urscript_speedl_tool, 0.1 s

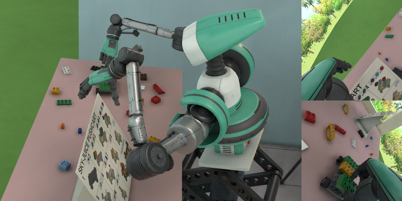R -104 1168 1941, -23 97 0, 4 1 -100, 16, tips 15 25 124, 15 66 125, 7 45 63, -10 43 56, -22 42 51. L -92 929 1350, 0 100 0, 93 0 -38, 96, tips 15 12 123, 21 -106 124, 4 -106 125, -12 -107 122, -28 -104 102. Base. Camera 1251, 5 57 82, 100 -8 0

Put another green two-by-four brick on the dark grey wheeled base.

speedl(in_tool([0.012, -0.015, 0.066, -0.01, -0.12, 0.00]), a=5) # right
rq_move(255) # right
set_thumb([0.000, 0.000, 0.000]) # right
set_index([0.000, 0.000, 0.000]) # right
set_middle([0.000, 0.000, 0.000]) # right
set_ring([0.000, 0.000, 0.000]) # right
set_little([0.000, 0.000, 0.000]) # right
speedl(in_tool([0.000, 0.000, 0.000, 0.00, 0.00, 0.00]), a=5) # left
rq_move(0) # left
set_thumb([0.000, 0.000, 0.000]) # left
set_index([0.000, 0.000, 0.000]) # left
set_middle([0.000, 0.000, 0.000]) # left
set_ring([0.000, 0.000, 0.000]) # left
set_little([0.000, 0.000, 0.000]) # left
set_base([0.000, 0.000, 0.00])
